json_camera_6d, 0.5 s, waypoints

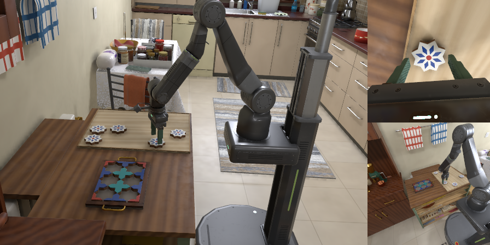R -120 63 1533, -6 89 44, -38 -43 82, 77. Base. Camera 787, 5 -90 -44
{"arm": {"position": [-0.120, 0.063, 1.533], "rotation": [-0.923, 0.123, -0.364, -0.381, -0.430, 0.819], "gripper": 0.077}, "base": [0.000, 0.000, 0.000]}

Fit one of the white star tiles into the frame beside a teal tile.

{"arm": {"position": [-0.120, 0.078, 1.541], "rotation": [-0.923, 0.124, -0.364, -0.381, -0.430, 0.818], "gripper": 0.077}, "base": [0.000, 0.000, 0.000]}
